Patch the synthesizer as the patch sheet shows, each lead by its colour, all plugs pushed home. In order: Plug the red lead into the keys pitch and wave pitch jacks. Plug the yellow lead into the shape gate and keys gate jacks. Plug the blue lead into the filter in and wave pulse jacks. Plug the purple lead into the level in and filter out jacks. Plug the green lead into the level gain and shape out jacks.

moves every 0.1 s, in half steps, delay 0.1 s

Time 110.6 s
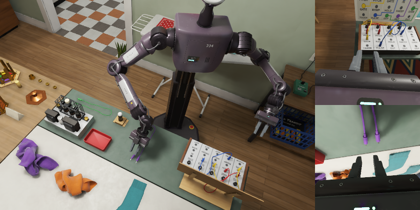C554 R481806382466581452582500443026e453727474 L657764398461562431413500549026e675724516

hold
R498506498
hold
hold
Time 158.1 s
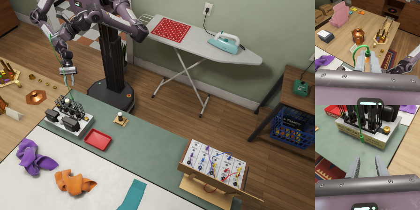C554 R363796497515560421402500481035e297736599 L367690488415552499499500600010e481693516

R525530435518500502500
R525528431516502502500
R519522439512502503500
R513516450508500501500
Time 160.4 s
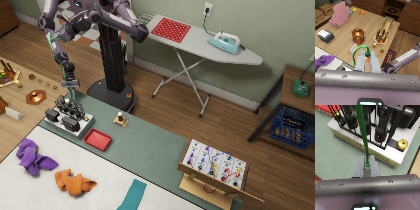C554 R371802475513570430402500482010e314735581 L368692488415552499499500600010e483694517

R498438498 L513544509502496496500
R492426505 L517556512500494496500
R483426514500498500500e462498524 L522566514500494496500
R469432532500496500500 L526574517502494496500
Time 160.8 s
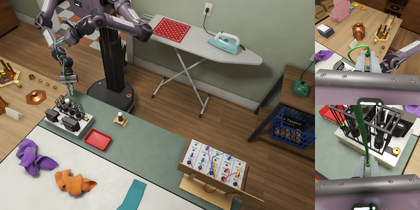C554 R370787476513570430402500482010e308733583 L372703491416554495494500600010e491695524

R456446553500494500500 L528580517501492494500
R439468571498492498500 L528584517501492494500
R431488584498492498500 L528584517501492494500
R427498591500490498500 L528582517501490494500
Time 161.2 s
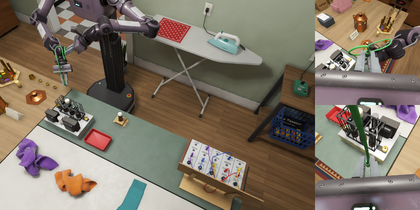C554 R359776489517569430403500477010e292731598 L380720496419558492489499599010e501692534

R426500593500490498500 L530582517499490494500
R426496593498490498500 L530584515499492494500
R426490593498490498500 L530584515502492496500
R424486593500490500500 L530584515502492496500
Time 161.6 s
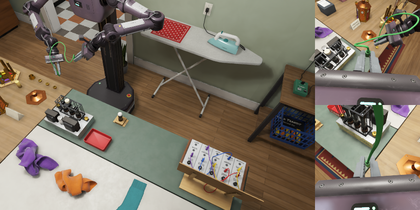C554 R343774510522568430405500470010e277722620 L387738501422561486482499598010e506685541

R426486595500490500500 L530582517499492494500
R426486595498490498500 L530578515499490494500
R426484591498490498500 L528574513501492494500
R431486584498490498500 L523564512502494496500
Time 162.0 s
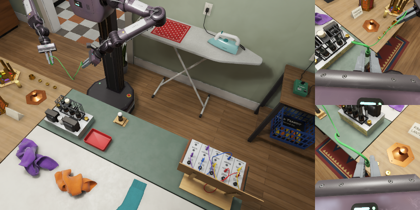C554 R326770531527567431407500463010e269701642 L394755505425564482476499597010e508682543

R440488573498492498500 L519554510500494496500
R455492551 L515542506
R473496529500496500500 L508532503500498498500
R487502509 L504518498
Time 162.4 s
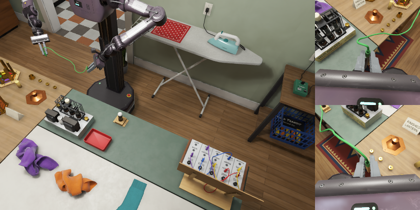C554 R315766546531566432409500459010e269684652 L398765508428566479472500596010e508683543

R494504501 L500508496
hold
hold
hold
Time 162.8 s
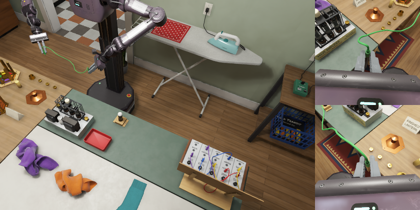C554 R314766547532566432409500458010e269683652 L398766508428566479472500596010e508683543

hold
R500504496 L500504496
hold
hold
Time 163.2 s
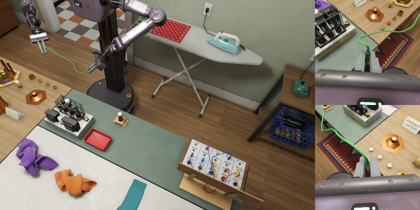C554 R314766547532566432409500458010e269683652 L399766508428566479472500596010e508683543

hold
R500504496
B500501500
B500504500
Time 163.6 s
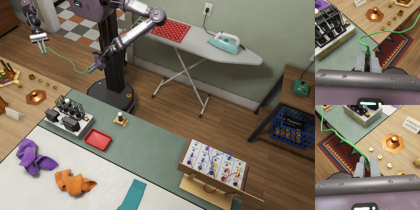C554 R314766547532566432409500458010e269683652 L399766508428566479472500596010e508683543

B500508500
B500512500
R501502494500500500500 B500516500
B500520500
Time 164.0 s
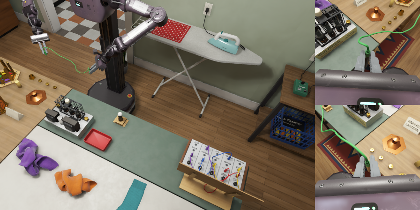C554 R317767545532566432409500458010e274683650 L402766507428566479472500596010e512683541

B500524500
B501528500
B501531501
R502504496 B500534501
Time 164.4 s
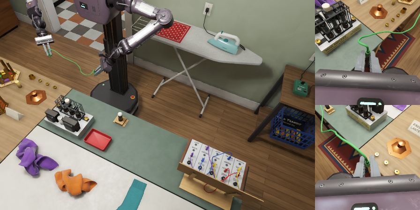C554 R327766540532566432409500458010e284683645 L412766502428566479472500596010e523683536

B500538500
B500541500
B500544500
B501547501
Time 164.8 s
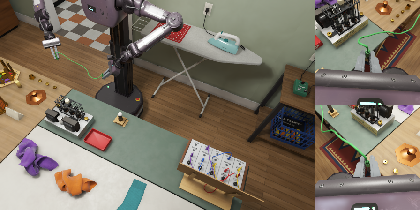C554 R343767533532566432409500458010e301683637 L428766494428566479472500596010e540683529

B501550500
B500553500
B500556500
B501557501
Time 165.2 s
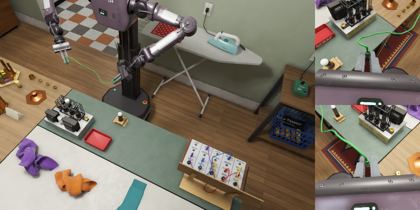C554 R364767523532566432409500458010e322683627 L449766485428566479472500596010e561683519

B501559501
B500561501
B500563500
B501564500
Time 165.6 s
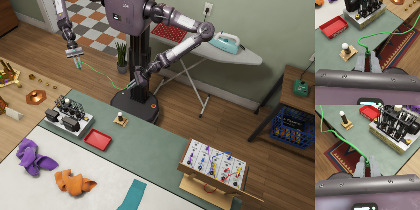C554 R388767512532566432409500458010e346683616 L473766473428566479472500596010e586683508

B501565500
B501566501
B500566501
B500566501
